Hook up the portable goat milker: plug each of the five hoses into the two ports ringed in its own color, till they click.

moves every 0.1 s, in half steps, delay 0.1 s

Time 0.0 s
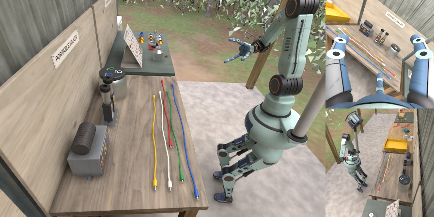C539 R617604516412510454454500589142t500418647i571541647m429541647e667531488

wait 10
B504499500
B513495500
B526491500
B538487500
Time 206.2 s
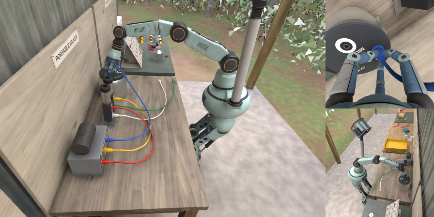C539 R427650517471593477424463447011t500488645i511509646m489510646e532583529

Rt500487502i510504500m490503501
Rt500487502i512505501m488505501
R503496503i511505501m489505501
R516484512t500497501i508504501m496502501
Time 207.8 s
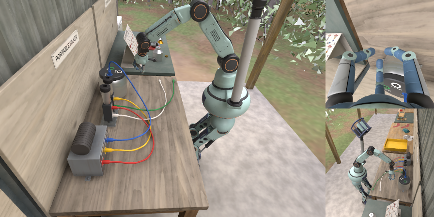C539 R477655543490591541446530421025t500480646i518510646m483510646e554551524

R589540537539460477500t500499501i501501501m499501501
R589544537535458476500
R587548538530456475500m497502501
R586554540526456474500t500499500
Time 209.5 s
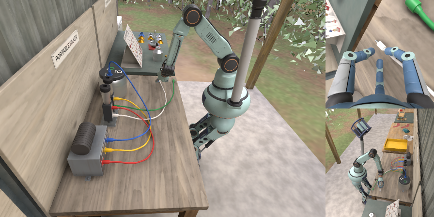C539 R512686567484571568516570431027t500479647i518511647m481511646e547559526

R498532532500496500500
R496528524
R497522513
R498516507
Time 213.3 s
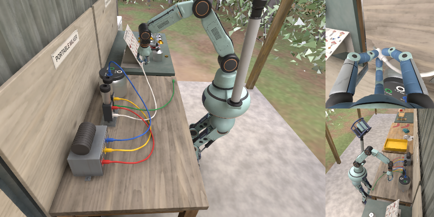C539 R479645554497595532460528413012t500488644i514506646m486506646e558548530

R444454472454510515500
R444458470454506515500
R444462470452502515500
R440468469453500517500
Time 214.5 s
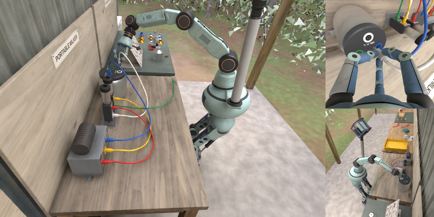C539 R441636531473578444467437429012t500488645i514506646m487506645e542569545

R502520499m520494488
R502508499
hold
Rt500504498
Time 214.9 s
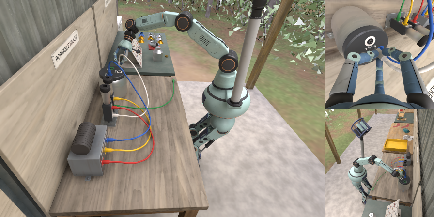C539 R441640531473577442467436430012t500488645i514506646m487506645e540572546

R500500500
Ri476497487
R500508500498500499500
R500516500493500498500
R498520501491500498500
R499520502491500498500t500503499
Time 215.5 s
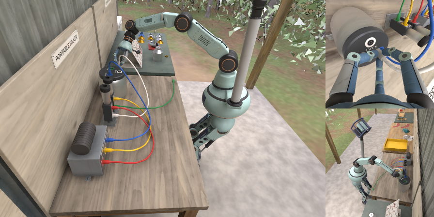C539 R441642531473576441467435432012t500488645i514506646m486507645e539573546

R500520500
R500516500498500499500
R499512498i476497486
R497510497
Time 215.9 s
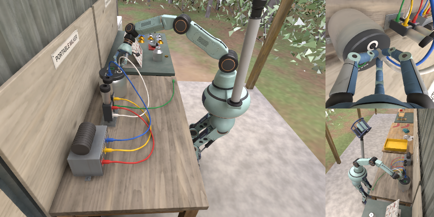C539 R441646531474574438466433434012t500488645i514506646m486506645e538576548

R498510499
R498508501
R500508500
hold
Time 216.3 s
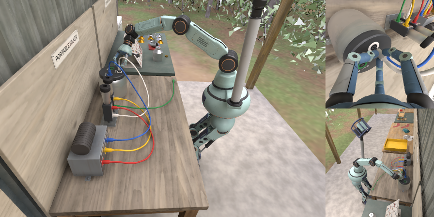C539 R441647531474574437466432434012t500489645i514507645m486507645e537578548

hold
R501504502
R501500504
R503500503
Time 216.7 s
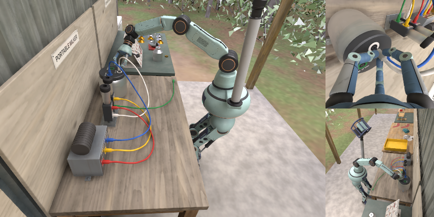C539 R441647531474574437466432435012t500489644i514507645m486507645e537577548

R502500499m521493488
R501500498
R501500496
R501500496
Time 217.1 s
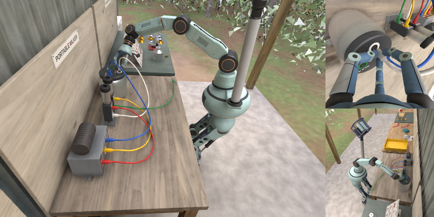C539 R441647531474574438466433434012t500489645i514507645m486507645e538577548

R499500496
R497500497
R495502497m521494488
R496502499i476495487
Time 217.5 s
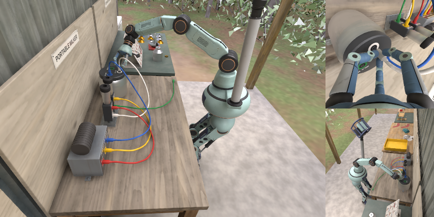C539 R441647531474574438466433434012t500489644i514507645m486507645e538577547

R496502499
R496502501
R497502503
hold
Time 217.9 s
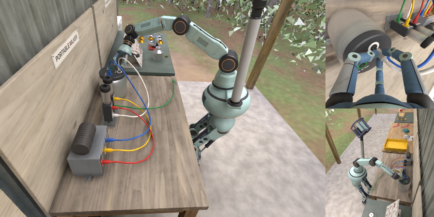C539 R441647531475574438466433434012t500489644i514507645m486507645e537578548

R501502502m522494488
R502504501
R502504499t500502499
R499502498
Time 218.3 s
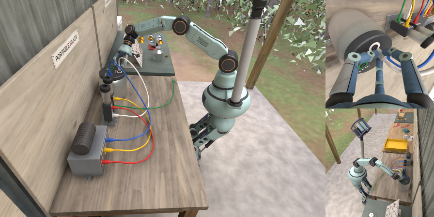C539 R441648531475574438466433434012t500489644i514507645m486507645e537578548

R499502498
hold
hold
hold
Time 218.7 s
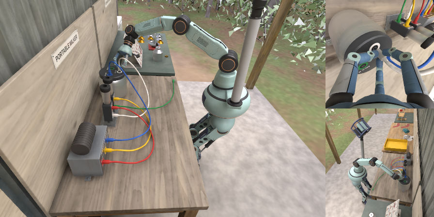C539 R441648531474574438466433434012t500489644i514507645m486507645e537578548

R499506498
R499510498
R498512499
R498514501
hold
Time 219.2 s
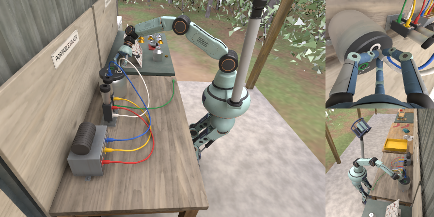C539 R441649531474574438466433434012t500489644i514507645m486508645e537578548

hold
hold
R499502496510506493500t500501500i488497495m512497495
R499498496522510488500t500499500i499500500m501500500
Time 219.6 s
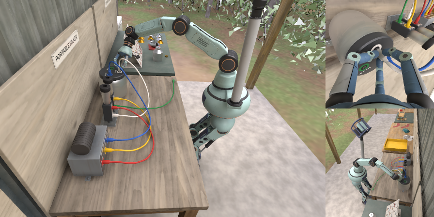C539 R441649531474574437466433435012t500489644i514507645m486508645e537578548

R500496494527510486500t500498500i502501500m498501500
R499496496527512484500t500496500i503503500m496502500
R499496496525512485500t500495500i503503499
R499496496525510487500
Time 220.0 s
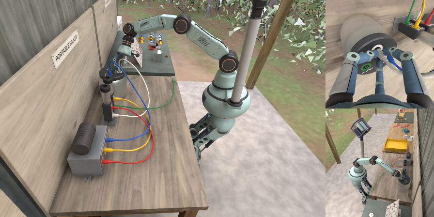C539 R441649531478586454454449427017t500487644i517508646m484509646e538575543

R498494494525510487500
R498494494525512487500t500497501i500501501
R495494491525512485500t500496502i501501501m499501501
R493492490525510485500t500495502m498501501
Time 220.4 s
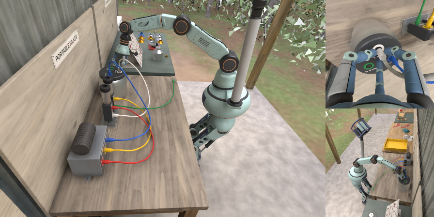C539 R441648530484595472444468424023t500483644i519510645m482510646e536575537

R493494491520508490500
R496496493513506494500t500497501i501501501
hold
Ri501502501
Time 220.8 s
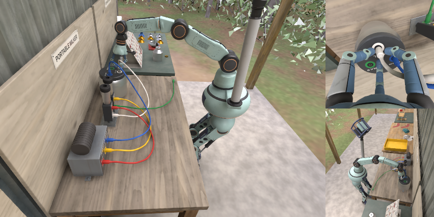C539 R440647529490599487437484424028t500478646i519511646m481511646e533580532

R500498500502500499500
hold
hold
hold
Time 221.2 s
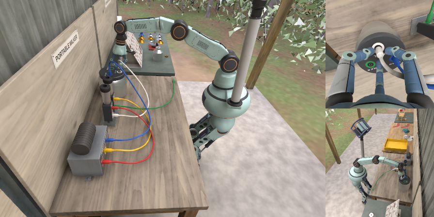C539 R440647529490599488437485424029t500477647i520512647m481511646e533581531

Rt500505500i495497500m504498500
hold
Rt500505500i495497499m504498500
R500502500t500505500i494497499m504498500
Rt500505500i495497500m504498500
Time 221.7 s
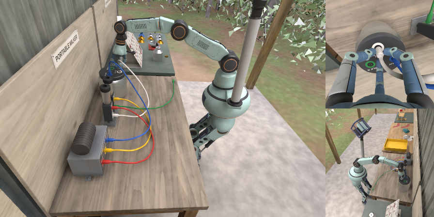C539 R440647529490599489437485424021t500482647i516509647m484509647e533581531

Rt500505500i500499500m504498500
Rt500500499m505497500
Rt500514493i483490490m516491491
Rt500523486i470483479m527484479
Rt500525485i468482476m529483476
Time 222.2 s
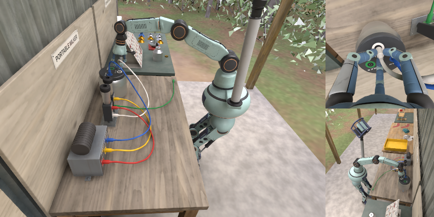C539 R440647529490599489437485424014t500486646i514508647m488507647e533581531

hold
hold
R501502502494500502500
R501506504490500503500
R501514504
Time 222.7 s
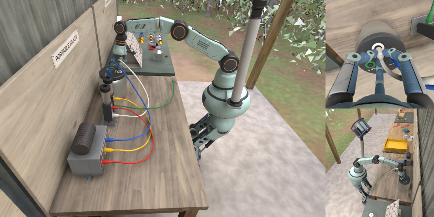C539 R440647529490599487437484424011t500487646i513508646m489507646e533581532

R501520502498500501500t500525485i468481475m530483476
R500526500t500527482i465479470m533481471
R498532501t500530479i462477465m535479466
R498534501t500531478i461477463m536478464
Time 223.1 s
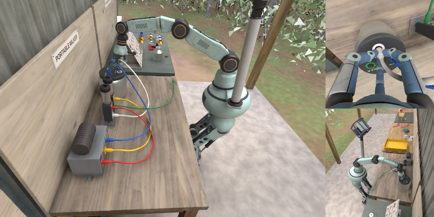C539 R440648530488598484437480425011t500488645i513508646m489507646e534579533

R499530498
R499532498
hold
R498522499
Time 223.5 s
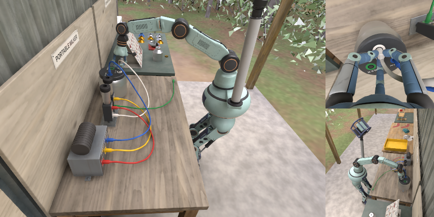C539 R440649530488598484437480425010t500489644i512509646m489508646e534579533

R498512499
R498510499
hold
hold
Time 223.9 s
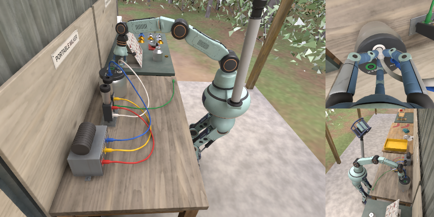C539 R440649530489598484437480425010t500489645i513509646m489508646e533580533

R499506498t500527482i464478469m533480470
R500500500t500512492i480487485m518488486
R500500500t500493500i501499498m497500498
R500500500t500486502i509504501m489505501
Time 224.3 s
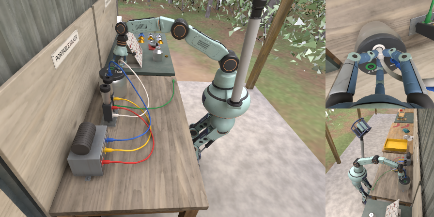C539 R440649530489598484437481425012t500488645i513508646m488507646e534580533

R500498500t500486502i510505501m488506501
R501494504i510506501m490506502
R513484515t500497500i508504500m496502500
R529472529i505503500m500501500
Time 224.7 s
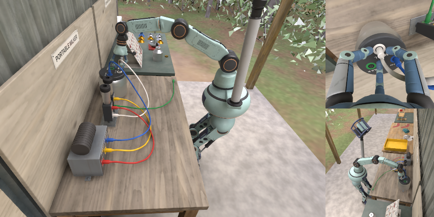C539 R441648530489598484437481425037t500473647i523513647m477513647e534580533

R554466543505504496500t500501500m501500500
R578472549514506490500i499500500
R595494542529504484500i496498500
R603518534542502480500
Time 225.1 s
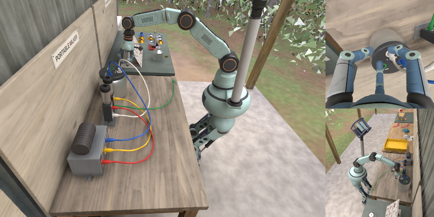C539 R454642540493599492434489425038t500474647i526515646m477513646e542566535

R607532526548498478500
R608536524548494480500t500504500i496498500m504498500
R608536524547488483500t500501500i499499500m501499500
R611536525545482483500t500505499i494497498m506496498
